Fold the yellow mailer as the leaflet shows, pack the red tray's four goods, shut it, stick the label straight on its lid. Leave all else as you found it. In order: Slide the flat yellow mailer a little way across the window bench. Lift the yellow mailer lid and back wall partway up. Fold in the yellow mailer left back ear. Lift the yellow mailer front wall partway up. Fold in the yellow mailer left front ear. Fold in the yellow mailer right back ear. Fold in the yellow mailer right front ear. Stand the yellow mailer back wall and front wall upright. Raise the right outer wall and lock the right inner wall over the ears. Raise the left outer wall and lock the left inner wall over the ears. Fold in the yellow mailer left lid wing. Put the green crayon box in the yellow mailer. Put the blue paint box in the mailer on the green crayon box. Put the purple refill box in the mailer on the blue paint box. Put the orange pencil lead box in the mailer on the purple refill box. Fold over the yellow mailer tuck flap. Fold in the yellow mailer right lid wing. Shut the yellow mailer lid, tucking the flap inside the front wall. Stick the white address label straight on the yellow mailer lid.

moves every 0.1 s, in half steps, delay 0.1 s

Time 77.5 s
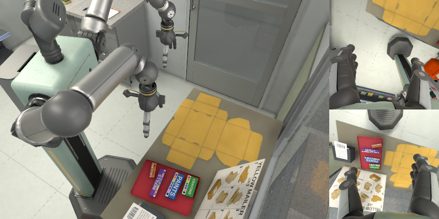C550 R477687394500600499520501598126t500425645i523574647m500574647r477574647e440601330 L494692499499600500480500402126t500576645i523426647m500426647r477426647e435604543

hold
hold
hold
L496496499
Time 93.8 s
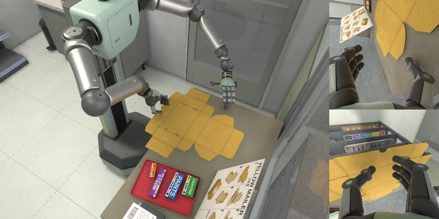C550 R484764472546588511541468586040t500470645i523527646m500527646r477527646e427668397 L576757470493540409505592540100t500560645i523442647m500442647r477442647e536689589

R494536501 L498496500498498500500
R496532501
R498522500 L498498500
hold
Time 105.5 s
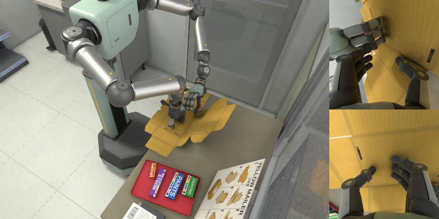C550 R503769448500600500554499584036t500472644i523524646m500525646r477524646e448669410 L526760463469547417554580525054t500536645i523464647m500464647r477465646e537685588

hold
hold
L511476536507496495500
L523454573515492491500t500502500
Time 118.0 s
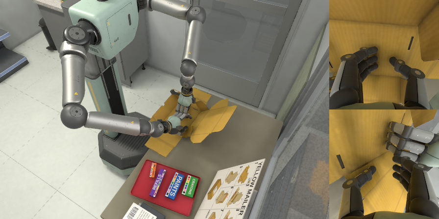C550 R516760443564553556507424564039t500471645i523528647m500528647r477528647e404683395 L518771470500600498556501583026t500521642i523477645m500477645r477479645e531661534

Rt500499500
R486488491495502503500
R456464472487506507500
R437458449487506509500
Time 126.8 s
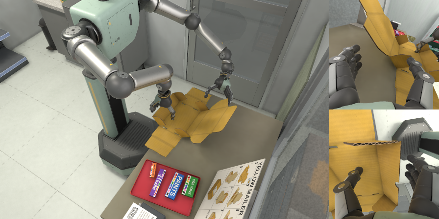C550 R486763462496600503417495556104t500439645i523560647m500560647r477560647e449657409 L561756477464519409407481533110t500565645i523438647m500437647r477437646e531699586

hold
hold
hold
R497500496 L495496497
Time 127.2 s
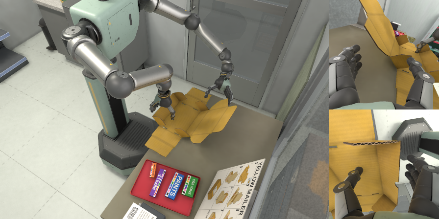C550 R486763462496600503417495556104t500439645i523560647m500560647r477560647e449657409 L562756477464519409407481533110t500565645i523438647m500437647r477437646e531699586

R495498495
L495496497
hold
hold
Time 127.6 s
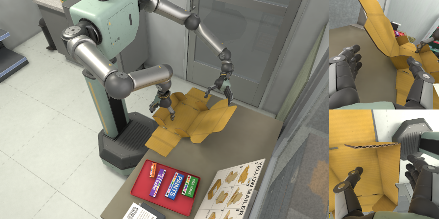C550 R486763461496600503417495556104t500439645i523560647m500560647r477560647e449657409 L561755477464519409407481533110t500565645i523438647m500437647r477437646e531699586

R498514498 L487498484
R498528498 L475498468498498502500
R498532498500502500500 L472496461
R500528498500506500500 L474496460498498502500
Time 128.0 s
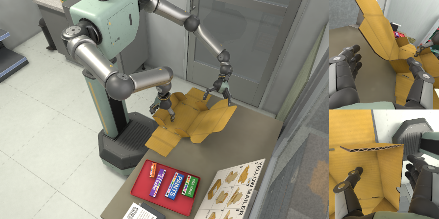C550 R486767461496600503417495556104t500439645i523560647m500560647r477560647e449659409 L558755472464518408407481532110t500565645i523438647m500437647r477437646e530701585

R502520502502514500500 L473496465498500502500
R504518507503522504500 L470498471
R506518509503530505500t500499501 L472500483498502500500
R508516511505534507500 L470502494
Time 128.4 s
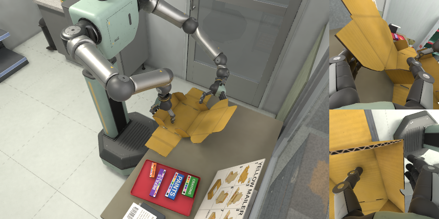C550 R487769462498600502425497566104t500438644i523560647m500560647r477560647e449662410 L552755465464517408408480533110t500565645i523438647m500437647r477437646e528703582

R509514506510530510500 L467500507498506502500
R507512503515528513500 L462498516496508501500
R506510501517526513500 L461500518496508501500
R504510499517524513500 L459500518496508501500
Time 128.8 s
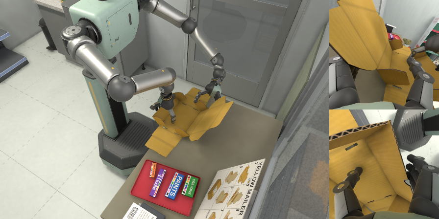C550 R490768464497600506442493581104t500438644i523560647m500560647r477560647e450664411 L545755467460514409409480537110t500565645i523437647m500437647r477437646e527705585

R504512499519524513500 L461498518496510501500
R504512499519526513500r500499500 L461502518496510499500
R504512499516528511500 L463502518493514497500
R504514499514528509500t500501502 L465502517491520498500
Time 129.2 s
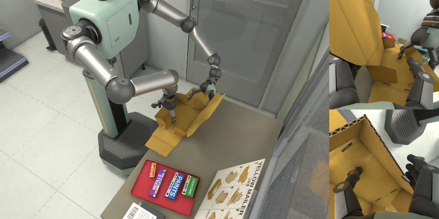C550 R493767465495599514457485589105t500438644i523560647m500560647r477561647e449665409 L536755472453511412412482544110t500565645i523437647m500437647r477437646e526706590

R504516499514530509500e489518494 L469502517491520496500
R504516499516530509500r500499500e486520493 L468502515493514495500
R502516500516528507500e484522491 L472502514495508495500i500501500e504494511
R500518500514526507500r500499500 L476502513495504495500
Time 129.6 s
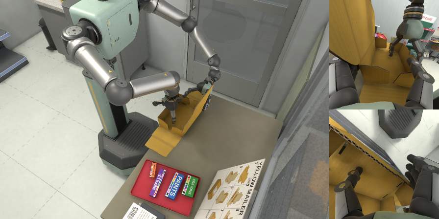C550 R496766466497598519476481595104t500438645i523560647m500560647r477560647e447666409 L530756476444507418418487555110t500565645i523436647m500437647r477437646e527705589

R496518499514518507500 L483506507495500493500
L489512504494500491500m500501500r500502501
R488520500 L492516502494500489500
R488518500509502504500 L494516501494500489500r500503501
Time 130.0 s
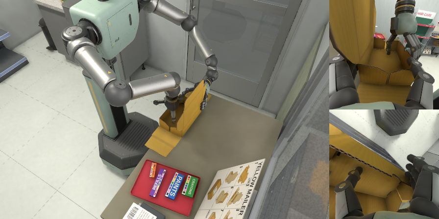C550 R498766466498598521484479596105t500438645i523560647m500560647r477559647e446667408 L527757478443507418418495556111t500565645i523437647m500436647r477435646e527705592

R484504499509496504500t500501500 L496512501r500503501
R481486498507488505500 Lm500502500r500503501
R483458497505484503500t500502500
R490438500502484502500t500500499r500501500
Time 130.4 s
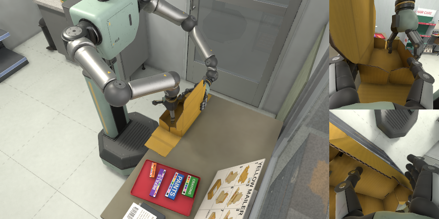C550 R495764465495598521478478595104t500439646i523560647m500560647r477559647e446666408 L527758478443507418418497557111t500565645i523437646m500437647r477436647e527705592

R492456500 Lt500499500r500503500
R496482501502496500500
hold
hold
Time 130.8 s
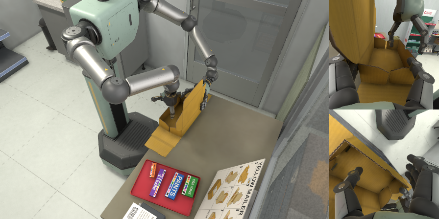C550 R494756466494597522472477593104t500439645i523560647m500560647r477560647e445661406 L527758478443507418418497557110t500565645i523437646m500437646r477437646e527705592

R503464495509514502500t500502500i500499500m500499500r500498500 Lr500503501
R504432489515526503500t500505500i500496500m500496500r500495500 Lt500499501
R495436476519530502500t500509500i500492500m500493500r500492500e444482466
R483456465523528502500t500511500i500490500m500490500r500490500e429494459
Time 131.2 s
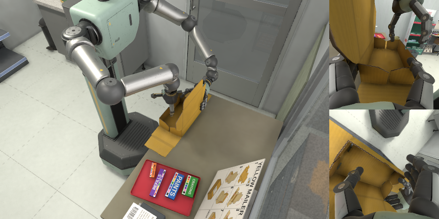C550 R495747464496595530484470594099t500441645i523558647m500558647r477557647e441659403 L527758478443507418418497557110t500565645i523437646m500437646r477437646e527705592

R472476453524526499500i500489500m500489500r500489500e408506459 Lt500498500
R463490446524526499500t500506500i500489500m500489500r500488500e400518461
R458498441526526499500t500505500i500489500m500489500r500488500e394516468 Lr500504501
R455500440526526497500t500506500i500489500m500489500r500495500
